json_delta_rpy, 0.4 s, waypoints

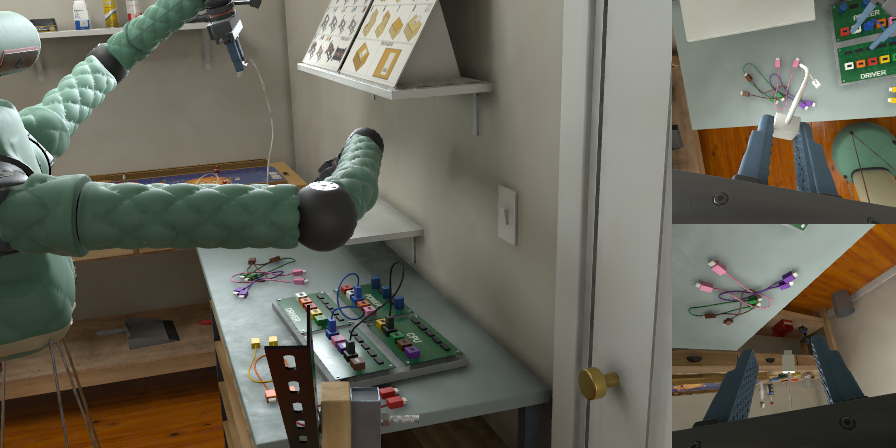R 748 187 277, -46 53 -71, -76 -65 0, 48. L 623 343 611, 27 13 -95, -37 -90 -23, 19. Base. Camera 262 -1561 745, 28 92 -28, 95 -31 -5

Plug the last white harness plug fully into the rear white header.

{"right": {"position": {"x": 0.2, "y": 0.0, "z": -0.1}}, "left": {"position": {"x": 0.1, "y": 0.1, "z": 0.0}, "grip": 0.00}}
